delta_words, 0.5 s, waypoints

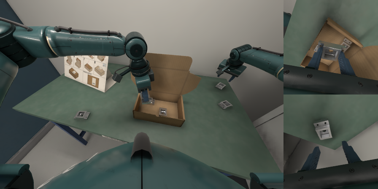R 551 369 519, 37 88 29, -60 -1 80, 58. L 14 303 295, 16 99 3, -16 -1 99, 41. Base. Head 0 46. Camera 447, 0 72 70, 100 0 0

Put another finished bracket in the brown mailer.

R right 1 open 1 L right 116 down 37 near 16 cw 17 close 9 B500500500
